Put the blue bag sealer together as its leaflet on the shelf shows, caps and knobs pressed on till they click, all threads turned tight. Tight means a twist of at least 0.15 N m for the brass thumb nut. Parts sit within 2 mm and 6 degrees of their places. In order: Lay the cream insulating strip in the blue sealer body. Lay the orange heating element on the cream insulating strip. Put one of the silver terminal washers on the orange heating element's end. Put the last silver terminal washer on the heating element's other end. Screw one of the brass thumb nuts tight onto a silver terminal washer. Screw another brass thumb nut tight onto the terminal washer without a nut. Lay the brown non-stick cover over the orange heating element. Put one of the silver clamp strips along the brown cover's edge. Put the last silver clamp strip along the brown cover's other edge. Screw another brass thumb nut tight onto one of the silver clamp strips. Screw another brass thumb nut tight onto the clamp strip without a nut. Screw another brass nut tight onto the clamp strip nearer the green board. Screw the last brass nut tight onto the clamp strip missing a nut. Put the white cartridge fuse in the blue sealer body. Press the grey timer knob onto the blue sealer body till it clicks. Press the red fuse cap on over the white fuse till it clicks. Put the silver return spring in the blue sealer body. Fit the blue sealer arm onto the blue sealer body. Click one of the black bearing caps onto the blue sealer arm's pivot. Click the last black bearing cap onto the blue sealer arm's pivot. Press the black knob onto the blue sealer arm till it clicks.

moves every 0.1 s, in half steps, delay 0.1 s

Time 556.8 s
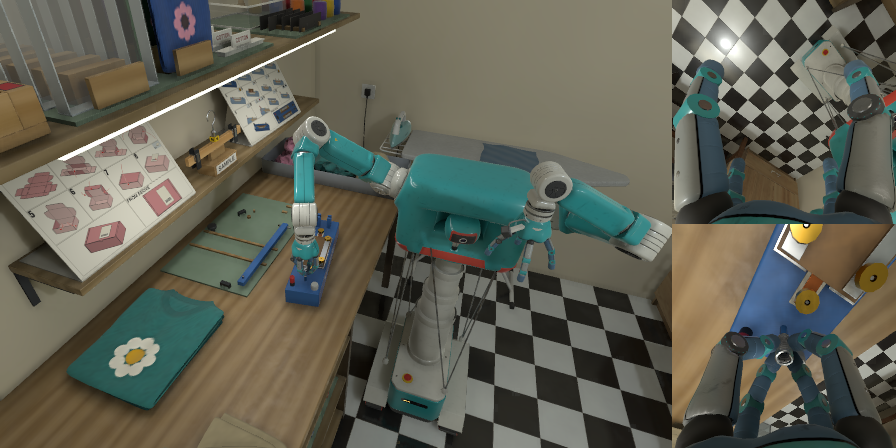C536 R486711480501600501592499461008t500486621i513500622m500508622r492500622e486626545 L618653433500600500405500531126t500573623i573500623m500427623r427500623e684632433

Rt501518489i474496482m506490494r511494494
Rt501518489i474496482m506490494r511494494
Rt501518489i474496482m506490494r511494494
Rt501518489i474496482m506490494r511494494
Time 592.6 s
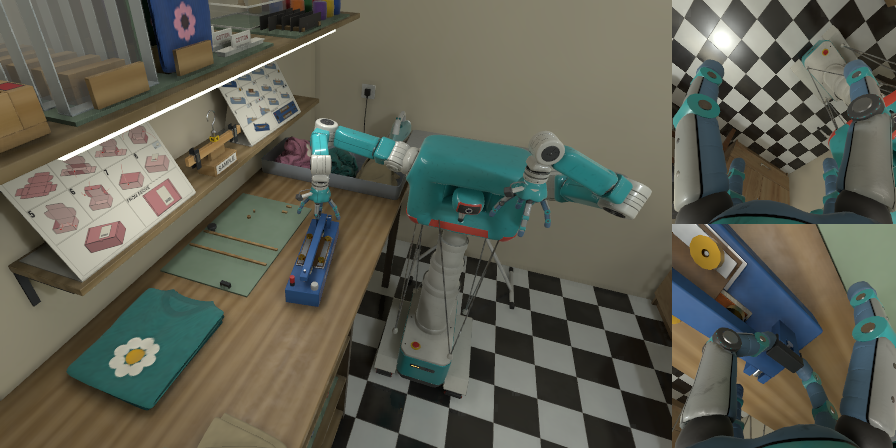C536 R493710557498600503515497599027t500482620i575500622m500522621r425500622e495657628 L635653477500600500405500531126t500573623i573500623m500427623r427500623e700632476

hold
hold
R500518504
R500512504
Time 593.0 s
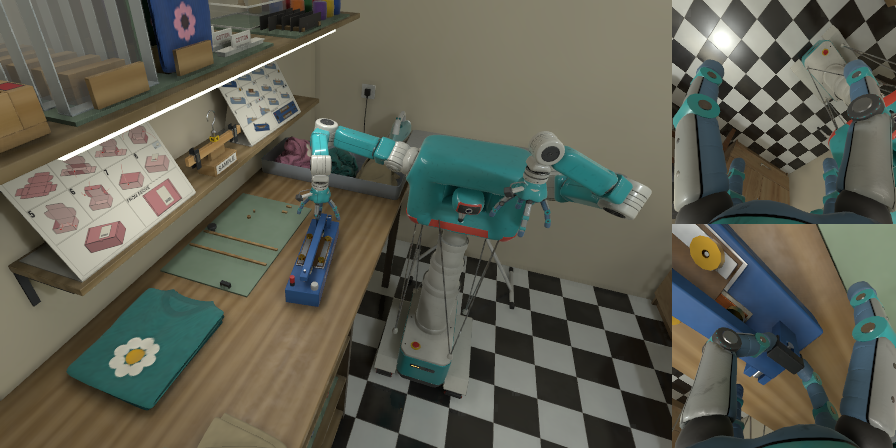C536 R493710557498600503515497599027t500482620i575500622m500523621r425500622e495657628 L635653477500600500405500531126t500573623i573500623m500427623r427500623e700632476

R500506504
R502500505501500498500
R500496504
R500494504
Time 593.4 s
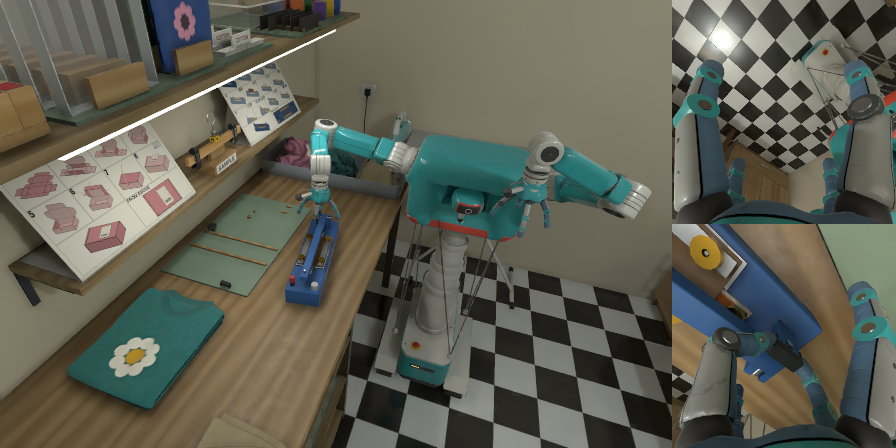C536 R493710557499600504515496599027t500482620i575500622m500522621r425500622e495658628 L634653477500600500405500531126t500573623i573500623m500427623r427500623e700632476

hold
hold
R501498503
hold
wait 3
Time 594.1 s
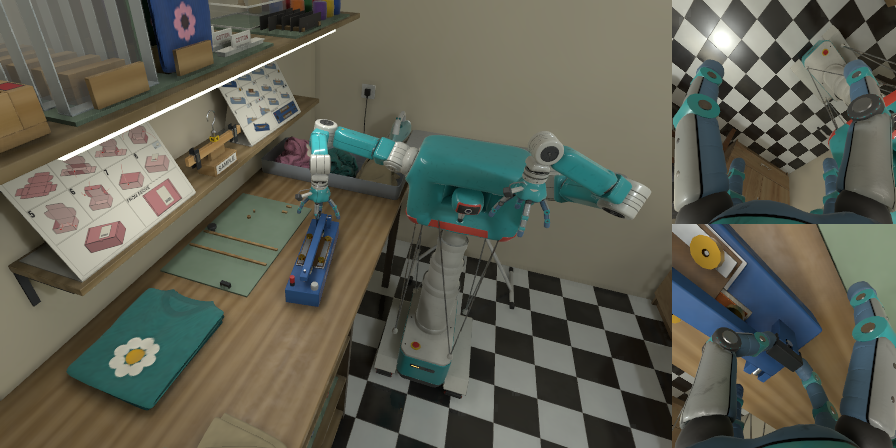C536 R493710557499600504515496599027t500481620i575500622m500522622r425500622e495658628 L634653477500600500405500531126t500573623i573500623m500427623r427500623e700632476

hold
hold
hold
Rt500532475m500454457
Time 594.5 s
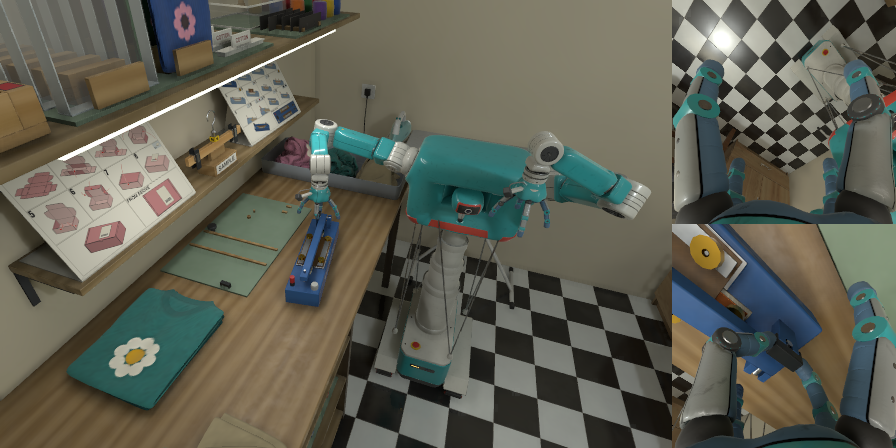C536 R493710557499600504515496599027t500481620i575500622m500522622r425500622e495658628 L634653477500600500405500531126t500573623i573500623m500427623r427500623e700632476

Rt500518490m500472484
Rt500499500m500499500
Rt500499500m500501500
Rt500498500m500502500
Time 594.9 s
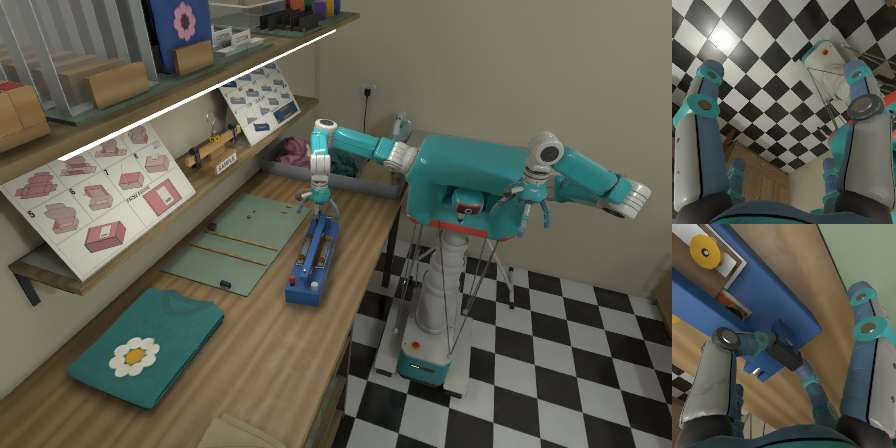C536 R493709557499600504515496599029t500480621i575500622m500523622r425500622e495658628 L634653477500600500405500531126t500573623i573500623m500427623r427500623e700632476

R500498500
Ri501500499m500501500r499500499
hold
hold
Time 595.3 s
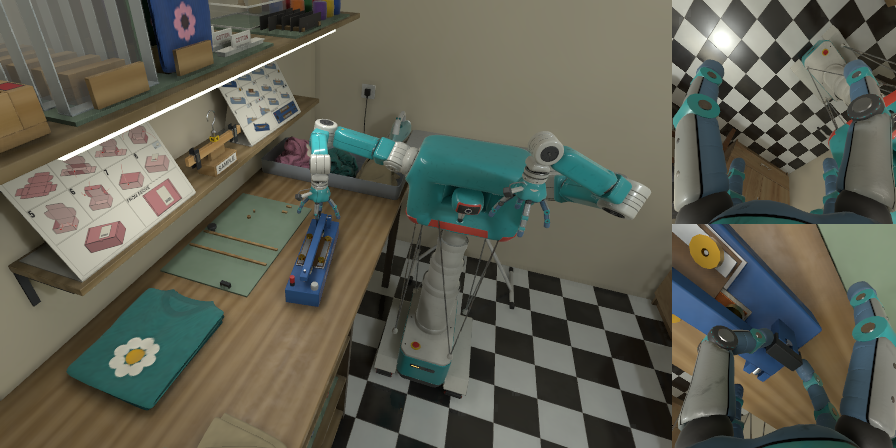C536 R493709557499600504515496599034t500478621i575500621m500525622r425500622e495657628 L634653477500600500405500531126t500573623i573500623m500427623r427500623e700632476

R501490503t500499500i501500500m500501500r499500500
R501482503
R501474503t500499500m500501500
R496470503500496500500t500499500m500502500
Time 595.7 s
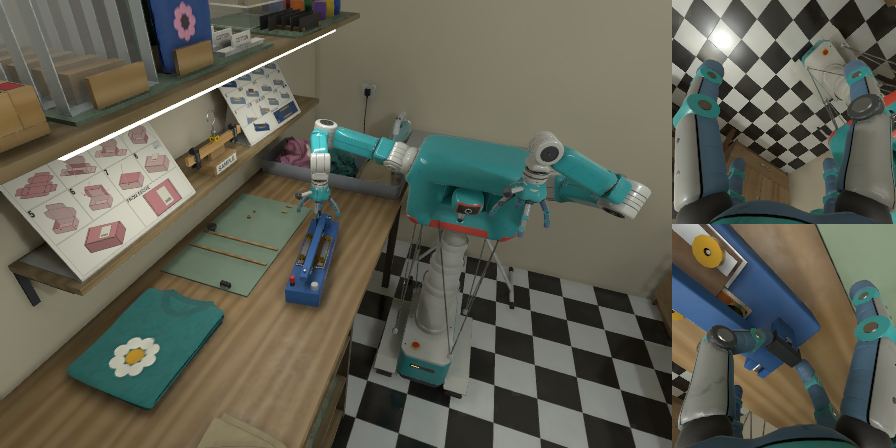C536 R493708557499600504515496599036t500477621i577500621m500526622r423500621e495658628 L634653477500600500405500531126t500573623i573500623m500427623r427500623e700632476

R480468507500482500500t500498500i505500497m500502500r495500497
R457468513501464498500t500496501i512500493m500503500r489500494
R431480521499442497500t500495502i514500492r486500492
R414492528499428497500m500502501r487500491
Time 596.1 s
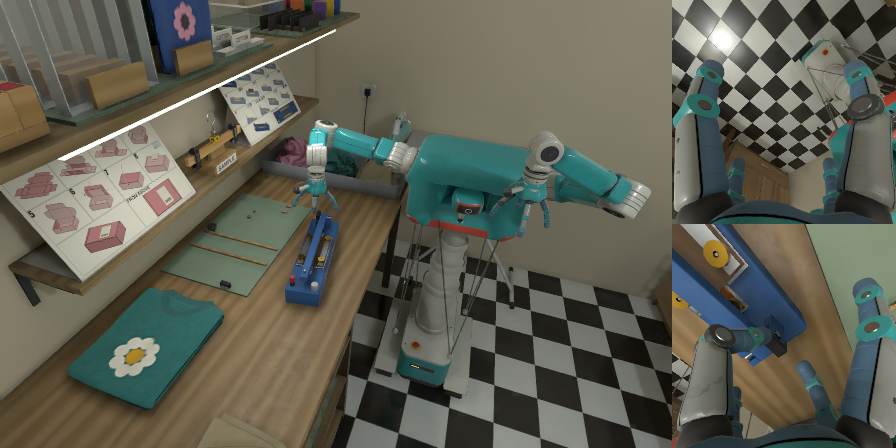C536 R490702558499600504505496600039t500475621i579500620m500527622r421500620e495658628 L634653477500600500405500531126t500573623i573500623m500427623r427500623e700632476

R406498530498422499500t500497501i509500494r491500493
R407498528498418499500i506500495e500500500
R407498528500418500500r498500498
R409498528500422500500r498500498
